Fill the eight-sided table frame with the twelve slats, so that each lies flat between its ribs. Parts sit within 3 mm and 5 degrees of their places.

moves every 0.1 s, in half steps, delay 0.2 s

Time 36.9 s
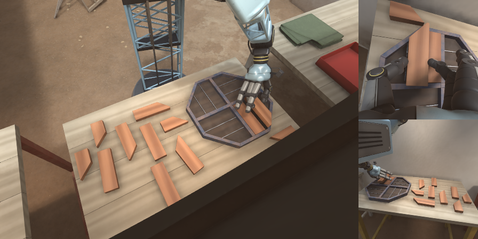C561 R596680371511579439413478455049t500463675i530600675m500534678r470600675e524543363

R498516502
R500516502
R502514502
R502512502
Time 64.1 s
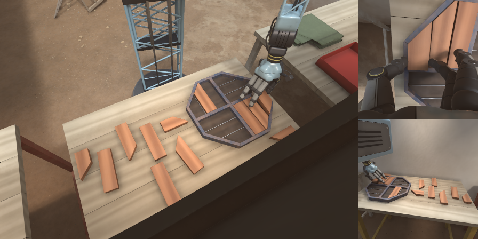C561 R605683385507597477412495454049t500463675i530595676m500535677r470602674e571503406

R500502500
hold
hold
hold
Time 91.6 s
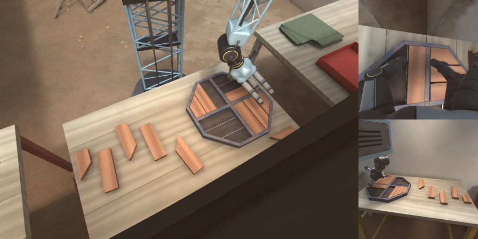C561 R586677397556583506540479411060t500457675i530624657m500540678r470625657e559505393

R401496456504528500500e445504451
R399500454504530500500e443510451
R399502454504530500500e439510451
R397500454504530500500e437510453
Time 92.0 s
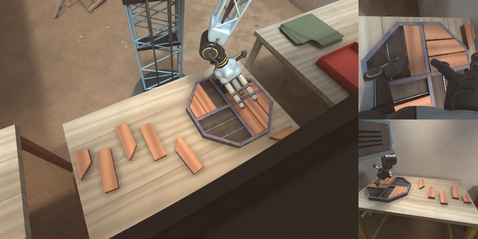C561 R566675388557582496521481404064t500456675i530624657m500543678r470625657e549504384

R399500454504530500500e433510453
R399500454504530500500e431508456
R401500456504530500500e429510460
R401500456504530498500e427508462
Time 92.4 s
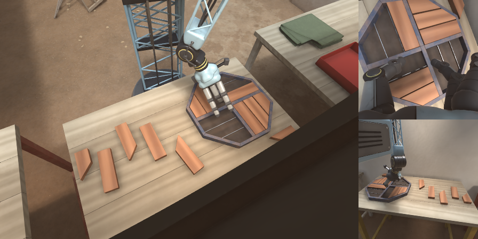C561 R545675378555583487500484401064t500455675i530624657m500543678r470625657e535506374

R401500454504530498500e425508464
R399500454502530498500
R401500454502530500500
R399500456504530500500e421502474
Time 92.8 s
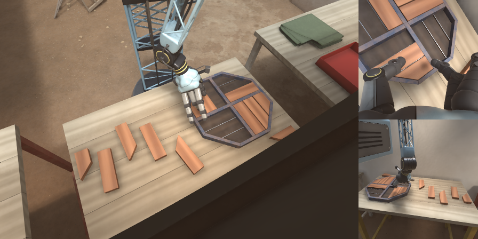C561 R525675368552582477478487403064t500455675i530624657m500543678r470625657e519507366

R401498454504530498500e421502478
R401498456502530498500e420500480
R399500456502530498500e424504484
R399500454502530498500e426500486
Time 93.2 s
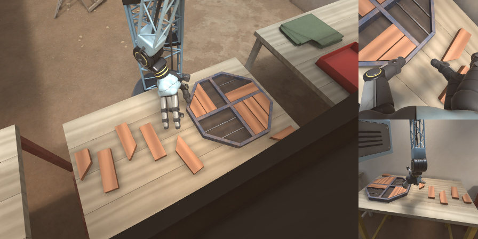C561 R504675359547582469458490410064t500455675i530624657m500543678r470625657e502507361

R401500454502530498500e426500490
R401498454502530498500e426496492
R401498456502530498500e428498496
R403498454502530498500e430498498
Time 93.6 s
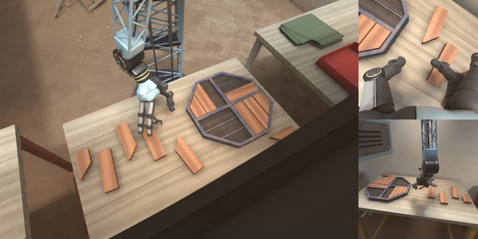C561 R483675349541582461439492421064t500455675i530624657m500543678r470625657e486507359

R403500454502530496500e432500500
R401498454502530496500e434500501
R403500456502530498500
R407502458500528498500
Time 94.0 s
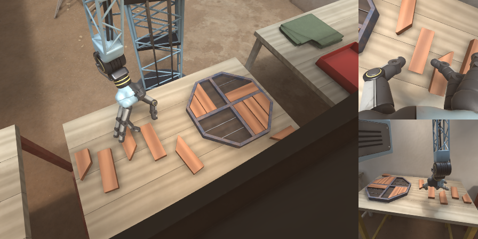C561 R463675339534582454424496435064t500455675i530624657m500543678r470625657e471507359

R423508464500524498500
R447516477500516500500
R474516487500508500500e492518496
R490510494500504500500
